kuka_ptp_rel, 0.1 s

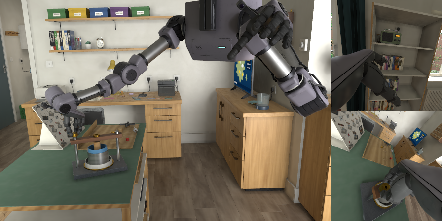R joints 50 11 26 -15 -108 147, 509 -468 201, -1 -4 -100, -92 -38 2, 21, tips 14 27 124, 22 63 125, 5 64 125, -12 43 56, -28 40 51. L joints 19 38 126 2 -74 80, 566 430 598, 79 -15 -59, -46 -78 -42, 96, tips 15 12 123, 26 -105 124, 5 -106 125, -16 -106 122, -40 -102 103. Torso joints 803. Base. Camera 1095 722 607, -69 -68 -24, -70 71 -2

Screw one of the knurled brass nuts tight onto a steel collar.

R: PTP_REL {A1 0.31, A2 0.10, A3 -0.59, A4 0.41, A5 0.39, A6 -0.25}
R: GRIP(6.1)
R: SET_thumb({thumb_x -1.1, thumb_y -8.1, thumb_z 4.9})
R: SET_index({index_x -0.1, index_y 4.7, index_z 1.8})
R: SET_middle({middle_x 0.0, middle_y 4.1, middle_z 2.2})
